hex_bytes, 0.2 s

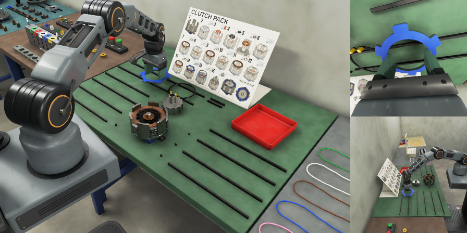R -88 649 1115, 0 100 1, -74 0 67, 66. Base. Camera 703, 0 62 78, 100 1 0

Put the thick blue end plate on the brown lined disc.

9B768674680080080038B800800800
